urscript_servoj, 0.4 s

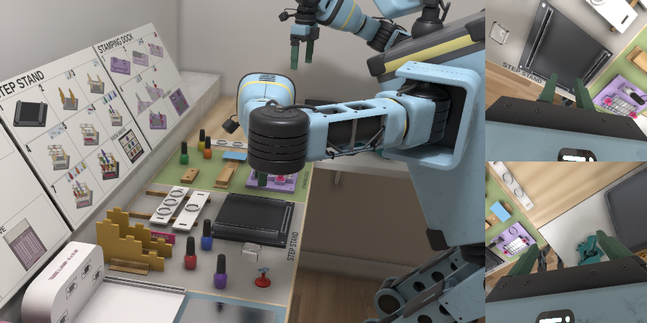R joints 119 46 -66 92 92 -115 47, 528 -290 264, -1 0 -100, 0 -100 0, 110. L joints 118 65 -91 132 -91 88 -77, 386 267 112, 2 -1 -100, 59 -81 2, 33. Torso joints 394. Base. Camera -77 1273 622, 42 -82 -39, -88 -47 5
servoj([2.0742, 0.8044, -1.1500, 1.6104, 1.6101, -2.0068, 0.8193]) # right
rq_move(0) # right
servoj([2.0547, 1.1317, -1.5876, 2.3014, -1.5932, 1.5411, -1.3415]) # left
rq_move(178) # left
set_torso([0.394])
set_base([0.000, 0.000, 0.0000])

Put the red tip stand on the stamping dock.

servoj([2.0170, 1.5331, -1.5526, 2.3939, -1.5915, 1.5507, -1.4856]) # left
set_base([0.000, 0.000, 0.0003])
